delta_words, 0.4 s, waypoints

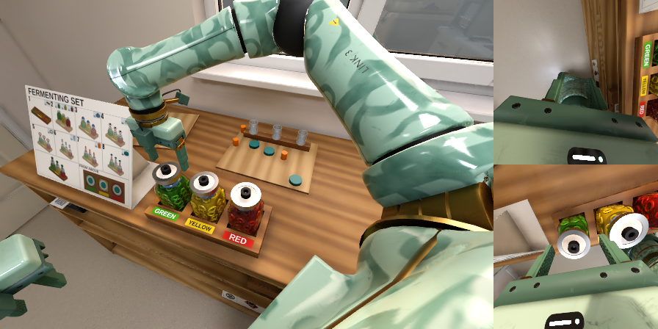R -197 341 354, -1 100 0, 93 1 -37, 84. L -321 351 70, -12 98 12, 71 0 71, 40. Base. Head -40 45. Camera 519, 0 71 71, 100 0 0

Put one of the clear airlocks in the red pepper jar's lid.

R right 129 down 14 away 81 ccw 10 L right 1 away 1 tipaway 0 B500500500
